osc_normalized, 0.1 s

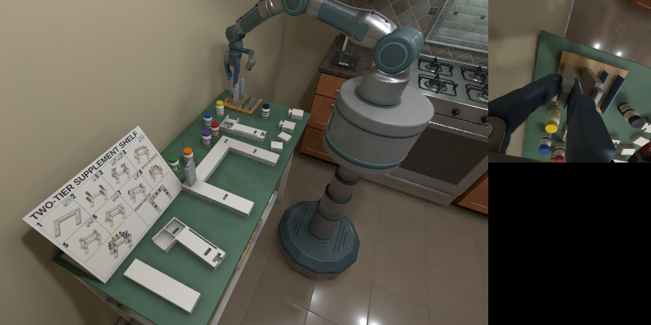R 736 -152 123, 0 0 -100, -100 -4 0, 15. Base. Camera 115 1016 844, 29 -63 -72, -89 -45 4

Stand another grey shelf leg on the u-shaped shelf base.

[-0.011, 0.100, 0.091, 0.000, 0.000, 0.000, 1.00, 0.000, 0.000, 0.000]
